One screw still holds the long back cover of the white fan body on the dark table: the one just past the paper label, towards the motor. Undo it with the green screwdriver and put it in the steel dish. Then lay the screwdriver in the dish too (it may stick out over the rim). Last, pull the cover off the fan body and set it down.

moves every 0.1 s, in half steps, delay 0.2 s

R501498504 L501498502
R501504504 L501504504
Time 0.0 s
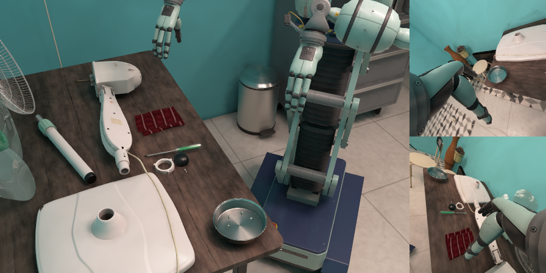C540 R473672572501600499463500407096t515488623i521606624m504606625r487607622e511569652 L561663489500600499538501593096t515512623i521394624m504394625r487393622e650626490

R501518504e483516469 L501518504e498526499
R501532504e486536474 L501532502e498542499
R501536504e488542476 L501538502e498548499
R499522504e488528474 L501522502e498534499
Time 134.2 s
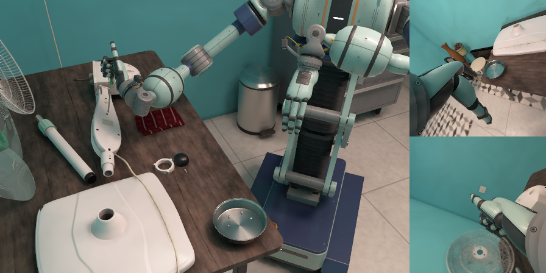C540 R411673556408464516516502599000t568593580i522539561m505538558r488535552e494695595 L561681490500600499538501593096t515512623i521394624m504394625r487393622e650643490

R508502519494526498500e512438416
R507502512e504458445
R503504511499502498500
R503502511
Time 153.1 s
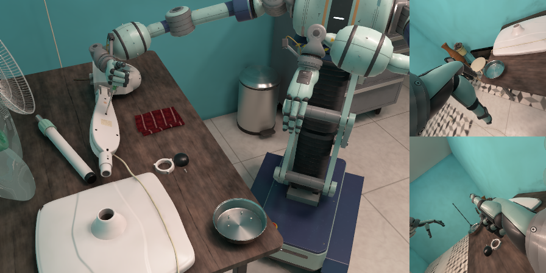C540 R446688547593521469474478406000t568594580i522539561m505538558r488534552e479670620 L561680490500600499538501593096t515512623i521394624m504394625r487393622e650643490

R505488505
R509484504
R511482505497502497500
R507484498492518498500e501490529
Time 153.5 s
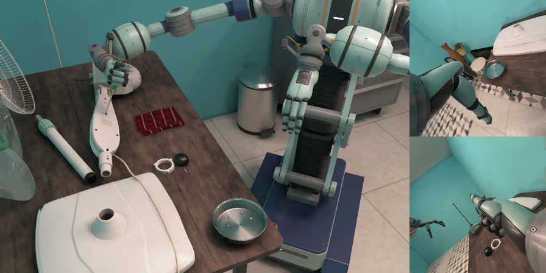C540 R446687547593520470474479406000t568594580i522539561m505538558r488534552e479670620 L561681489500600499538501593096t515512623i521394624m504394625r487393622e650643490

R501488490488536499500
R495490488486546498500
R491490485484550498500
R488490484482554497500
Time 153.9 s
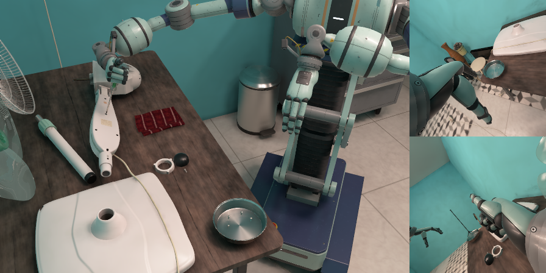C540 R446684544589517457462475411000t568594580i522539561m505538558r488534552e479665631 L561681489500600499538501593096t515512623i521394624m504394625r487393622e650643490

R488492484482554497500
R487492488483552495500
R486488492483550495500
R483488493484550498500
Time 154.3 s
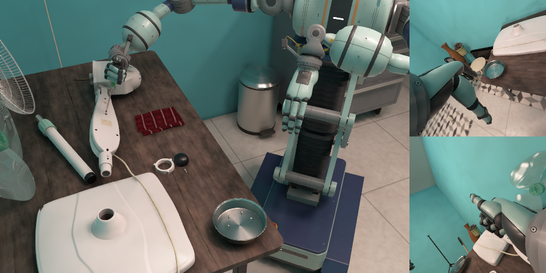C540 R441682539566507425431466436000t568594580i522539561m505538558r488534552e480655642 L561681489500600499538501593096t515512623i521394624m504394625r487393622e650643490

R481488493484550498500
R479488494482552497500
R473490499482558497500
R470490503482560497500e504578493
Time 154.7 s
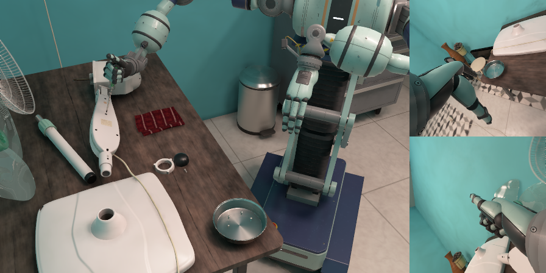C540 R435679535534495406412462470000t568594580i522539561m505538558r488534552e480649644 L561681490500600499538501593096t515512623i521394624m504394625r487393622e650643490

R470488504480562497500e510610492
R463488515476576496500e520646478
R458484520470590496500e531678444
R457482528468598496500
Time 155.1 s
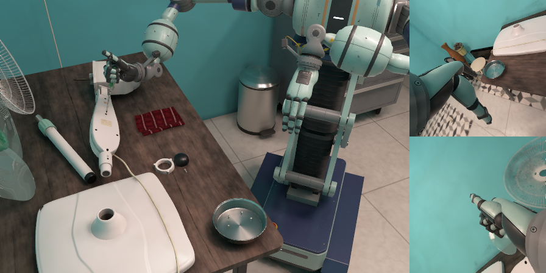C540 R427677534491481402408463516000t568594580i522539561m505538558r488534552e481658644 L561680489500600499538501593096t515512623i521394624m504394625r487393622e650643490

R461488537469602494500
R468490541469600494500
R478492544470594494500e537558321
R486492544475584493500e528516332
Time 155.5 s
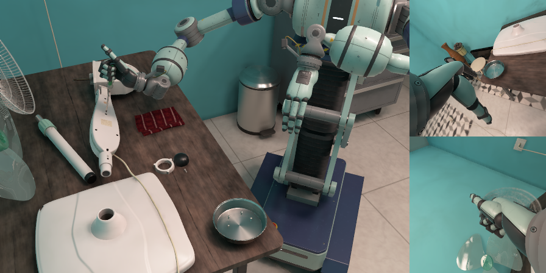C540 R415674542430464439443478579000t568594580i522539561m505538558r488534552e488690629 L561681490500600499538501593096t515512623i521394624m504394625r487393622e650643490

R494494538479570494500e520488354
R499498535483558495500
R501496537485556496500
R503496534486548496500e519450379
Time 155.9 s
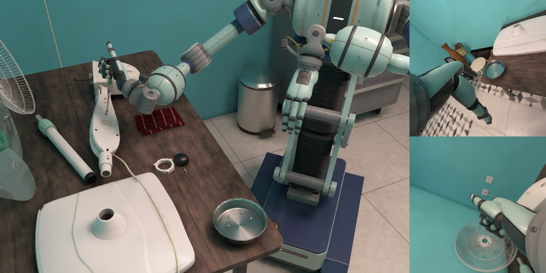C540 R410673552407463499500497600000t568594580i522539561m505538558r488534552e493697599 L561681489500600499538501593096t515512623i521394624m504394625r487393622e650643490

R506500526488538497500e518440393
R509504521491530496500
R509500519494520498500
R507500514
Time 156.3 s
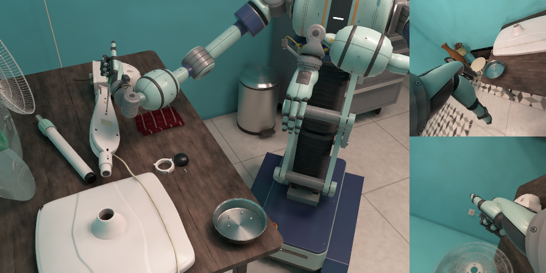C540 R410674559412467535535507594000t568594580i522539561m505538558r488534552e496689581 L561680489500600499538501593096t515512623i521394624m504394625r487393622e650643490

R505502512
hold
R510498511
hold
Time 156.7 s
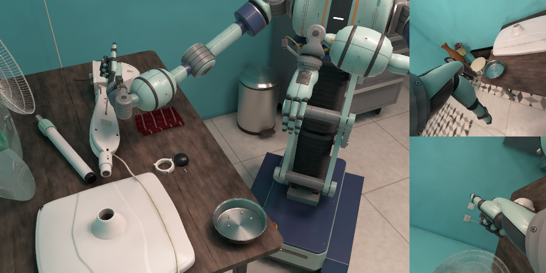C540 R410675560415468543543509590000t568594580i522539561m505538558r488534552e496683575 L561681490500600499538501593096t515512623i521394624m504394625r487393622e650643490

hold
hold
R507498512
R507500512500502500500
R510500511
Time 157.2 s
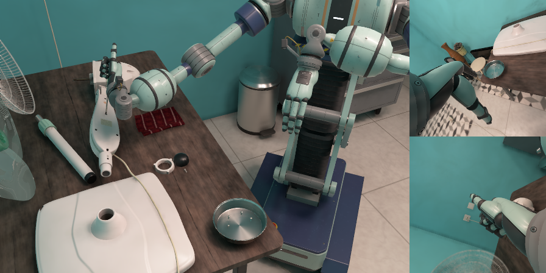C540 R410675560415469543543509590000t568594580i522539561m505538558r488534552e496683575 L561681489500600499538501593096t515512623i521394624m504394625r487393622e650643490

R512500509r500505495
R512500511
hold
hold
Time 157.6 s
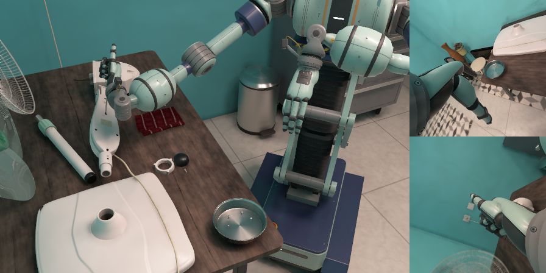C540 R409676560416469544543508590000t568594580i522539561m505538558r488534552e496681573 L561680490500600499538501593096t515512623i521394624m504394625r487393622e650643490

hold
R513498512
R515498512499502502500
R513498512
R513498512499498502500
hold
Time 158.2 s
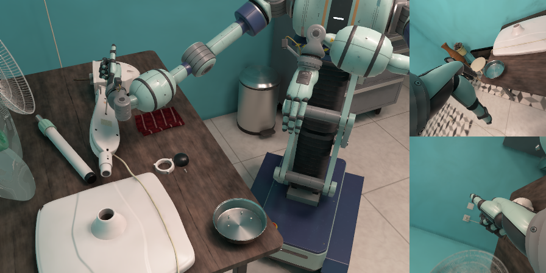C540 R409676560416469544544508590000t568594580i522539561m505538558r488534551e496681572 L561681490500600499538501593096t515512623i521394624m504394625r487393622e650643490

hold
hold
hold
hold
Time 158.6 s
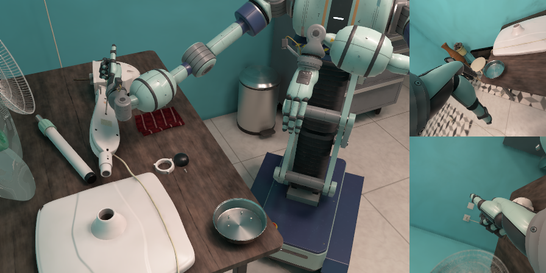C540 R409676560415469543543508590000t568594580i522539561m505538558r488534551e496682573 L561680490500600499538501593096t515512623i521394624m504394625r487393622e650643490

R513500514
R513502514
R511504513
R507506506502492501500
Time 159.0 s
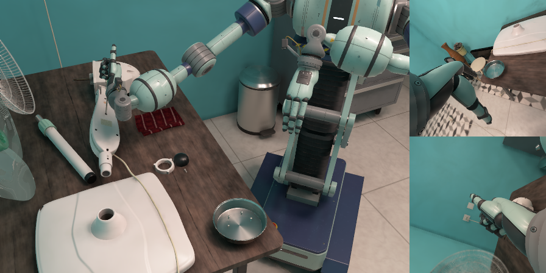C540 R409676560415469543543508590000t568594580i522539561m505538558r488534551e496682573 L561681490500600499538501593096t515512623i521394624m504394625r487393622e650643490

R506506502506484502500
R504506501505482503500
R502506499505480503500
R503506490509468504500
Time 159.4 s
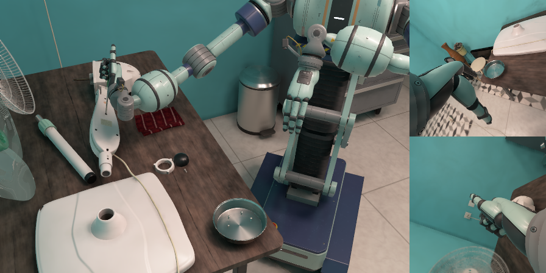C540 R409676559413468538537507592000t568594580i522539561m505538558r488534552e496686577 L562680490500600499538501593096t515512623i521394624m504394625r487393622e650643490

R504506486511464505500
R504506493509476504500
R502508499
hold
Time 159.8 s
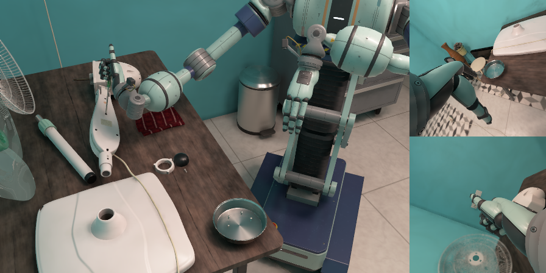C540 R409676555408465517517503598000t568594580i522539561m505538558r488534552e496695588 L562681490500600499538501593096t515512623i521394624m504394625r487393622e650643490

hold
R503508497504486501500
R506510491507472504500
R508510484513458505500e497520551
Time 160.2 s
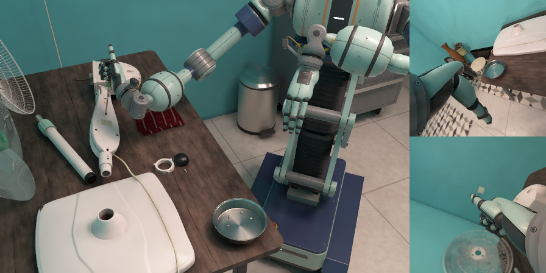C540 R409676555408464513514501599000t568594580i522539561m505538558r488534552e496696590 L562680489500600499538501593096t515512623i521394624m504394625r487393622e650643490

R511510474517446507500e492514570
R516512471519440507500e490508578
R518514472519440505500e490498578
R519514474518440503500e487484575
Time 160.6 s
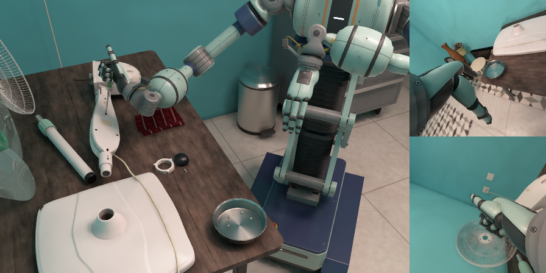C540 R410676549409461483485493599000t568594580i522539561m505538558r488534552e495701605 L562680490500600499538501593096t515512623i521394624m504394625r487393622e650643490

R519516476518440503500e483472572
R522516479518438503500e480460569
R525518482518438501500e479450563
R526520486518440501500e478440552
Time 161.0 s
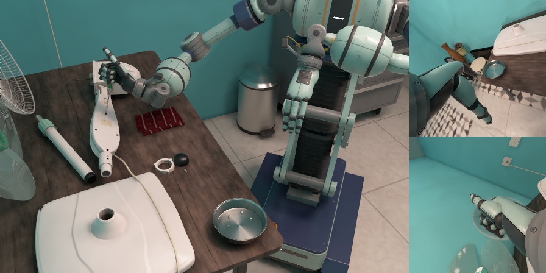C540 R415676541428464441445478581000t568594580i522539560m505538558r488535552e491696625 L561680490500600499538501593096t515512623i521394624m504394625r487393622e650643490

R527520491516440500500
R528520495516438500500
R529520501516438500500
R530518506516440500500
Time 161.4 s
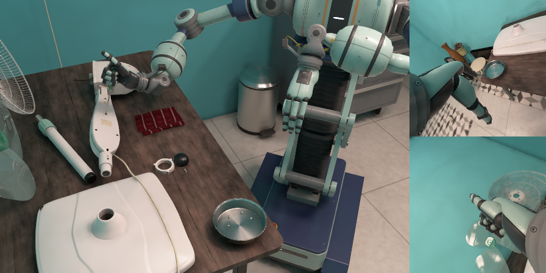C540 R422678535462474411417466545000t568594580i522539560m505538558r488535552e485679641 L562680490500600499538501593096t515512623i521394624m504394625r487393622e650643490

R530518510517440498500
R531518514517438498500
R530516518515440498500
R524514519513450497500
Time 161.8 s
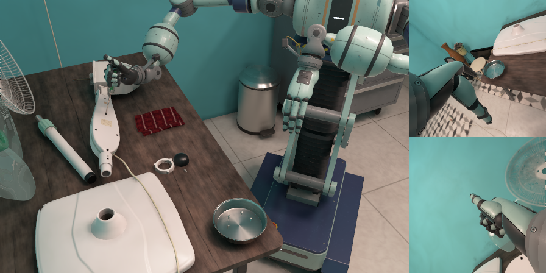C540 R430681533505488401408460500000t568594580i522539561m505538558r488535551e481658645 L562680490500600499538501593096t515512623i521394624m504394625r487393622e650643490

R517512515509464498500e503534495
R511510513505480497500e502540494
hold
hold
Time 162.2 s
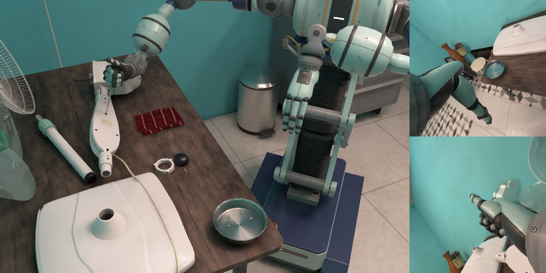C540 R436683535539500408415462464000t568594580i522539561m505538558r488535552e480653644 L562680490500600499538501593096t515512623i521394624m504394625r487393622e650643490

hold
R507508512501490498500
R511510513503482497500
R513510514505478497500
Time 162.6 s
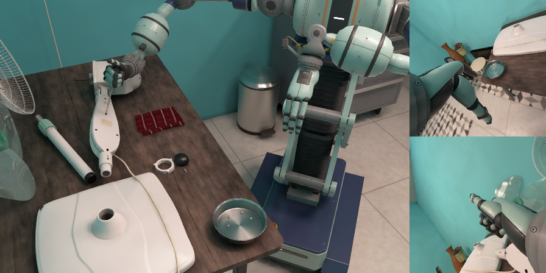C540 R437683535542501409416462461000t568594580i522539561m505538558r488535551e480653644 L562680490500600499538501593096t515512623i521394624m504394625r487393622e650643490

R513510514504478499500
R512510516504478499500
R512510516505478497500
R512510516505478497500
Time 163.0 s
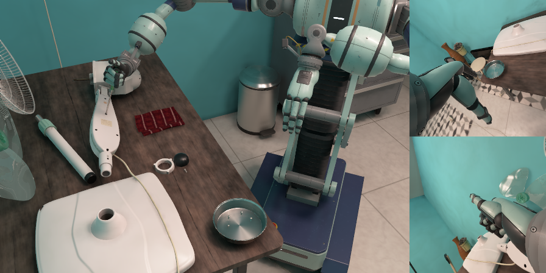C540 R439684536554505416422464448000t568594580i522539561m505538558r488535551e480655643 L562680490500600499538501593096t515512623i521394624m504394625r487393622e650643490

R512510516504478499500
R512510516504478499500
R510510515505478497500
R510510515505478497500
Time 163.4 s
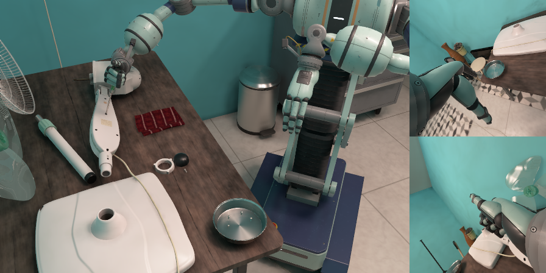C540 R441685538566509425431466436000t568594580i522539561m505538558r488535551e480658642 L562680490500600499538501593096t515512623i521394624m504394625r487393622e650643490

R510510515505478497500
R510510515504478499500
R510510515504478499500
R512512516504478499500
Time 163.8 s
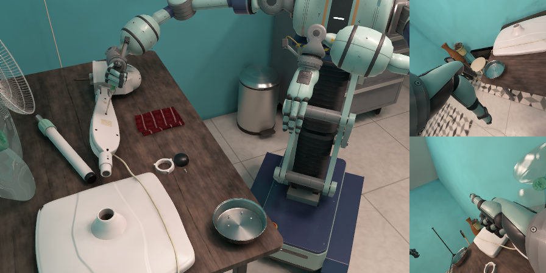C540 R443686540576513436442469425000t568594580i522539561m505538558r488535551e480662639 L562680490500600499538501593096t515512623i521394624m504394625r487393622e650643490

R514512516504478501500
R515512514506478502500
R514512516506478502500
R516512517504478501500
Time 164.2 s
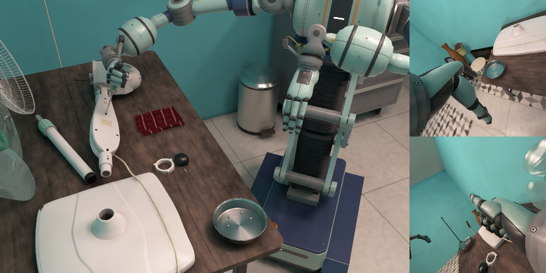C540 R445687543584518448454471416000t568594580i522539561m505538558r488534551e479666634 L562680490500600499538501593096t515512623i521394624m504394625r487393622e650643490

R516512517504478501500
R514512516506478502500
R514512516506478502500
R517512515506478502500
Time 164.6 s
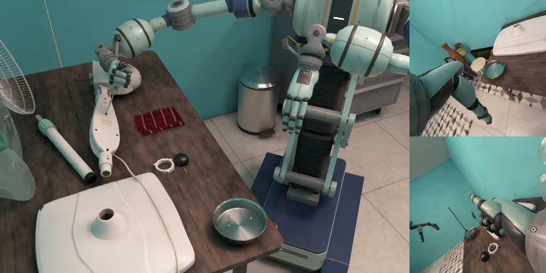C540 R447689546590523462468474409000t568594580i522539561m505538558r488534551e479668629 L562680490500600499538501593096t515512623i521394624m504394625r487393622e650643490

R514512516506478502500
R514512516508478502500
R517512515508480500500
R513508512504486499500
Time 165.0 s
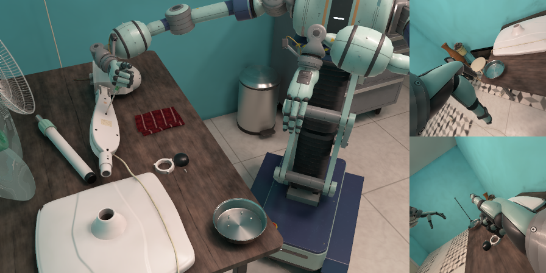C540 R449690549593529477483477404000t568594580i522539561m505538558r488534551e478669621 L562680490500600499538501593096t515512623i521394624m504394625r487393622e650643490

R511506507
hold
hold
R509496504
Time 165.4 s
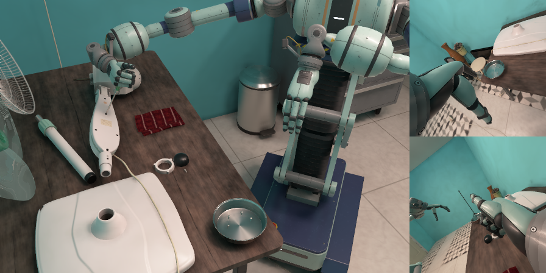C540 R450691551594532486492481402000t568594580i522539561m505538558r488534551e478668615 L562680490500600499538501593096t515512623i521394624m504394625r487393622e650643490

R506488502500500494500
R508484500497504495500
R514478502495506497500
R515482506
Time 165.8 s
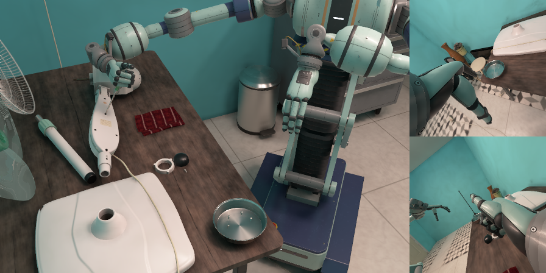C540 R449690550594531486491481402000t568594580i522539561m505538558r488534551e478668614 L561681490500600499538501593096t515512623i521394624m504394625r487393622e650643490

hold
hold
hold
hold
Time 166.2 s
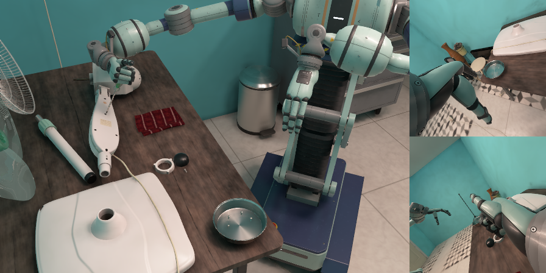C540 R450687550594529483489479403000t568594580i522539561m505538558r488534551e478668619 L561680490500600499538501593096t515512623i521394624m504394625r487393622e650643490

hold
hold
R509498504
R509498504
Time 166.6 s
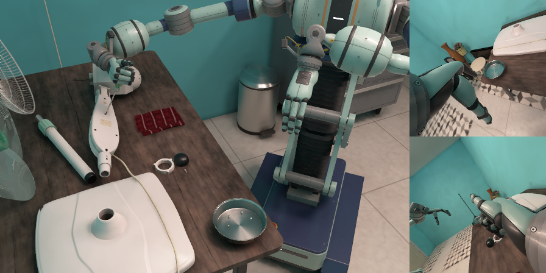C540 R450688550594529483489479403000t568594580i522539561m505538558r488534551e478668619 L561681489500600499538501593096t515512623i521394624m504394625r487393622e650643490

hold
hold
hold
R507496504 L501504502
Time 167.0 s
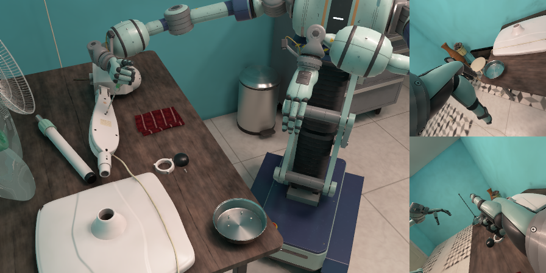C540 R450688550594529483489479403000t568594580i522539561m505538558r488534551e478668620 L561681489500600499538501593096t515512623i521394624m504394625r487393622e650643490

Re499514481 L501514502e498524499
Re499522487 L501524502e498534499
Re499528487 L501530504e498540499
R505494505e501524482 L501524504e496534499
Re499524479 L501522504e498532499
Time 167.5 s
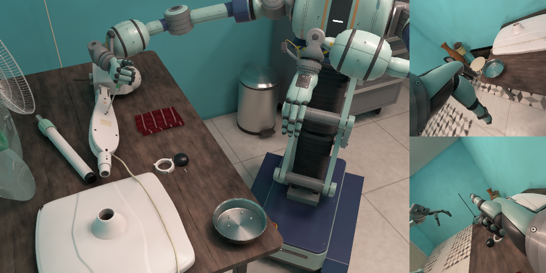C540 R451688550594529483489480403000t568594580i522539561m505538558r488534551e478669621 L561684489500600499538501593096t515512623i521394624m504394625r487393622e650647490

R505500505500502500500 L501514502e496524501
hold
L501498502
hold
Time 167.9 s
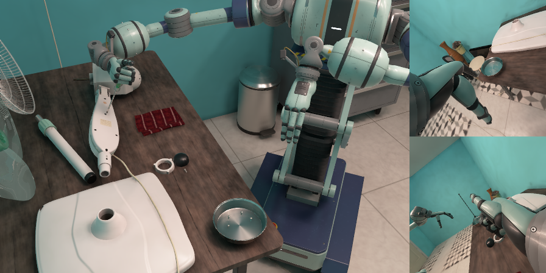C540 R450688550594529483488480403000t568594580i522539561m505538558r488534551e477672623 L561689490500600499538501593096t515512623i521394624m504394625r487393622e650652490

R507500504
hold
R506498502498504499500
R494492490491526494500
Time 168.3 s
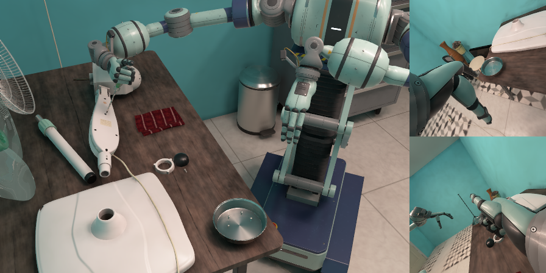C540 R450687550594529482488480403000t568594580i522539561m505538558r488534551e477672623 L561689489500600499538501593096t515512623i521394624m504394625r487393622e650652490

R483484479482548489500
R478482480480554489500
R480484482482554491500
R482488481484554492500
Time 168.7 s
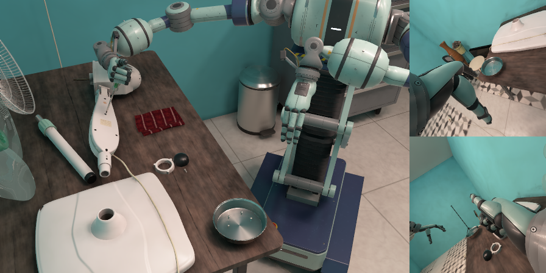C540 R447685545589521460466473410000t568594580i522539561m505538558r488534551e478670632 L561689490500600499538501593096t515512623i521394624m504394625r487393622e650652490

R484488481484552492500
R483490485483550493500
R482490489485550496500
R482490491484550498500
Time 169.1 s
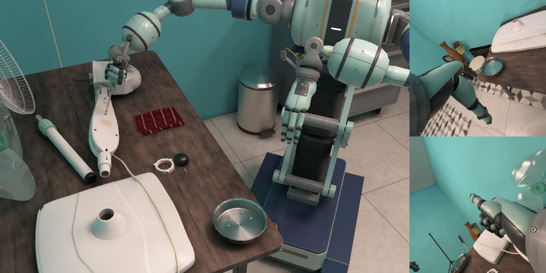C540 R442682539568508427433466434000t568594580i522539561m505538558r488534551e480659643 L561689489500600499538501593096t515512623i521394624m504394625r487393622e650652490

R482490491484548498500
R482490491484548498500
R479490494484552498500
R475490500482554497500
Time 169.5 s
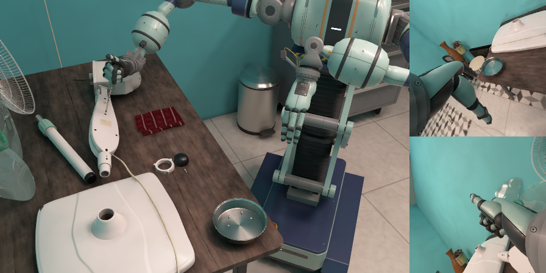C540 R436680535537497407413462467000t568594580i522539561m505538558r488534551e481653646 L561689490500600499538501593096t515512623i521394624m504394625r487393622e650652490

R475490502482554497500
R470490503480560499500
R463486509474576497500
R456484517470592496500
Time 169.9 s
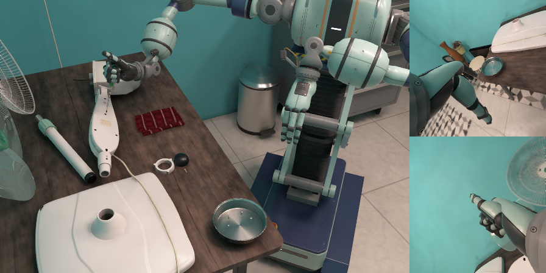C540 R428677534497484401408462509000t568594580i522539561m505538558r488534551e480655645 L561689490500600499538501593096t515512623i521394624m504394625r487393622e650652490

R457486530469600494500
R458488541466606495500
R467492547467606493500
R477494550467600493500
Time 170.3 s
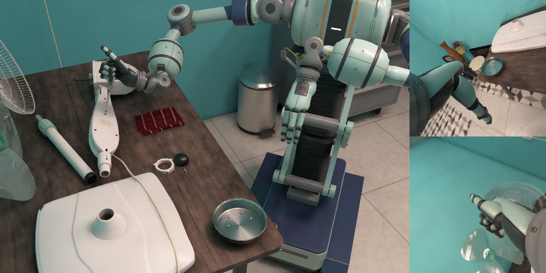C540 R417674539437466431435474572000t568594580i522539560m505538558r488534551e480675635 L561689490500600499538501593096t515512623i521394624m504394625r487393622e650652490

R486494546472586495500
R496496540478572496500e540532355
R500498539481562495500e542516362
R501502537483558495500e544494365
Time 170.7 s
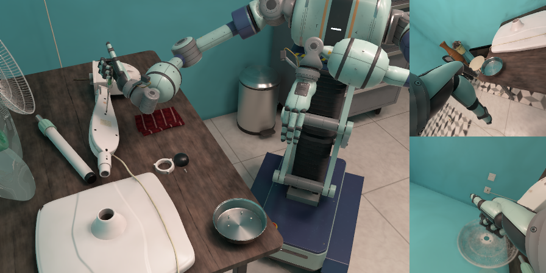C540 R410673551408462495496495600000t568594580i522539560m505538558r488534551e485694608 L561689489500600499538501593096t515512623i521394624m504394625r487393622e650652490

R504502532486550496500e537472375
R508502525488540497500e530454394
R510502523490532497500e522440407
R509502519494520498500
